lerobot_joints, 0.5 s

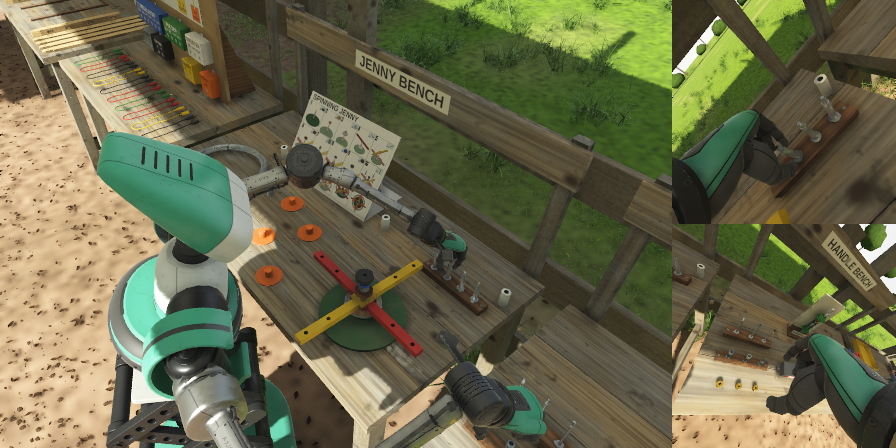R joints 111 76 -72 87 87 -81 6, 556 -442 283, 0 0 -100, 100 9 0, 42, tips 15 7 125, 15 86 125, 6 43 74, -10 41 65, -21 39 59. L joints 116 14 -124 62 80 -51 67, 722 92 70, 2 1 -100, -99 -16 -2, 15, tips 15 -24 124, 15 -65 126, 6 -43 74, -10 -40 66, -22 -39 60. Torso joints 186. Base. Camera 199 -746 1081, 17 72 -67, 97 -22 0
{"right_j1.pos": 111.3, "right_j2.pos": 75.7, "right_j3.pos": -71.9, "right_j4.pos": 87.1, "right_j5.pos": 86.9, "right_j6.pos": -80.8, "right_j7.pos": 5.9, "right_grip.pos": 44, "right_thumb_x.pos": 15.0, "right_thumb_y.pos": 7.4, "right_thumb_z.pos": 124.5, "right_index_x.pos": 14.7, "right_index_y.pos": 86.0, "right_index_z.pos": 125.1, "right_middle_x.pos": 6.2, "right_middle_y.pos": 43.2, "right_middle_z.pos": 74.3, "right_ring_x.pos": -9.8, "right_ring_y.pos": 40.7, "right_ring_z.pos": 65.5, "right_little_x.pos": -21.0, "right_little_y.pos": 39.4, "right_little_z.pos": 59.3, "left_j1.pos": 115.6, "left_j2.pos": 13.7, "left_j3.pos": -123.6, "left_j4.pos": 61.7, "left_j5.pos": 80.4, "left_j6.pos": -50.6, "left_j7.pos": 67.1, "left_grip.pos": 16, "left_thumb_x.pos": 15.3, "left_thumb_y.pos": -23.7, "left_thumb_z.pos": 124.4, "left_index_x.pos": 15.3, "left_index_y.pos": -65.1, "left_index_z.pos": 125.8, "left_middle_x.pos": 6.1, "left_middle_y.pos": -43.2, "left_middle_z.pos": 74.3, "left_ring_x.pos": -9.7, "left_ring_y.pos": -39.9, "left_ring_z.pos": 66.1, "left_little_x.pos": -21.7, "left_little_y.pos": -38.6, "left_little_z.pos": 59.9, "t1.pos": 186.0, "forward.pos": 0.0, "left.pos": 0.0, "turn_left.pos": 0.0}

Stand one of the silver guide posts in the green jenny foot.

{"right_j1.pos": 111.3, "right_j2.pos": 75.7, "right_j3.pos": -71.9, "right_j4.pos": 87.1, "right_j5.pos": 86.9, "right_j6.pos": -80.8, "right_j7.pos": 5.9, "right_grip.pos": 43, "right_thumb_x.pos": 15.0, "right_thumb_y.pos": 7.5, "right_thumb_z.pos": 124.5, "right_index_x.pos": 14.7, "right_index_y.pos": 86.2, "right_index_z.pos": 125.1, "right_middle_x.pos": 6.2, "right_middle_y.pos": 43.2, "right_middle_z.pos": 74.4, "right_ring_x.pos": -9.9, "right_ring_y.pos": 40.7, "right_ring_z.pos": 65.3, "right_little_x.pos": -20.7, "right_little_y.pos": 39.4, "right_little_z.pos": 59.3, "left_j1.pos": 115.7, "left_j2.pos": 13.8, "left_j3.pos": -123.6, "left_j4.pos": 61.7, "left_j5.pos": 80.4, "left_j6.pos": -50.6, "left_j7.pos": 67.1, "left_grip.pos": 1, "left_thumb_x.pos": 14.4, "left_thumb_y.pos": -33.1, "left_thumb_z.pos": 124.5, "left_index_x.pos": 16.1, "left_index_y.pos": -53.3, "left_index_z.pos": 126.0, "left_middle_x.pos": 6.0, "left_middle_y.pos": -43.2, "left_middle_z.pos": 74.4, "left_ring_x.pos": -9.7, "left_ring_y.pos": -39.8, "left_ring_z.pos": 66.1, "left_little_x.pos": -21.5, "left_little_y.pos": -38.6, "left_little_z.pos": 59.9, "t1.pos": 186.0, "forward.pos": 0.0, "left.pos": 0.0, "turn_left.pos": 0.0}
